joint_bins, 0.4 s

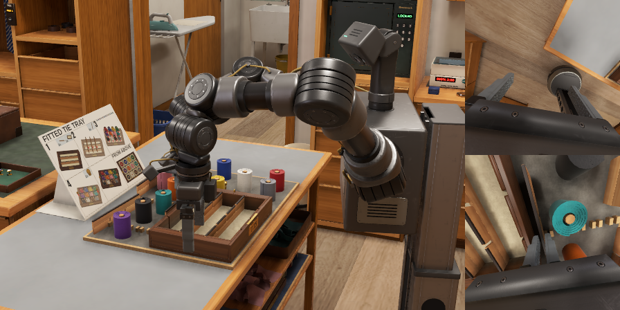R joints 104 21 -126 73 -64 21 -113, 627 -259 71, 0 0 -100, 97 -25 0, 12. L joints -22 136 22 103 -71 39 128, 450 473 304, 0 0 -100, 0 -100 0, 110. Torso joints 738. Base. Camera 227 1646 894, 12 -93 -34, -99 -12 0

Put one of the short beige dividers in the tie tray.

123 127 127 126 131 126 127 27 128 128 128 128 128 128 128 255 128 128 128 128
